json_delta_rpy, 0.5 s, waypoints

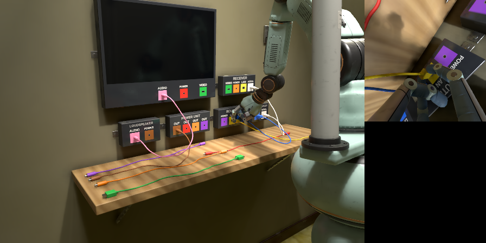R 521 -136 897, 69 6 -72, 72 5 69, 23, tips 0 28 102, 16 1 146, -14 -1 144. Base. Camera -368 763 1171, 81 -54 -22, -56 -83 -1

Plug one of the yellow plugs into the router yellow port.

{"arm": {"position": {"x": 9.1, "y": 0.2, "z": 0.2}, "grip": 0.06, "thumb": {"thumb_x": 0.0, "thumb_y": 0.2, "thumb_z": 0.2}, "index": {"index_x": -20.2, "index_y": -3.3, "index_z": -9.6}, "middle": {"middle_x": 19.8, "middle_y": -3.3, "middle_z": -10.5}}, "base": {"forward": -0.1, "left": 0.0, "turn_left": 0.0}}
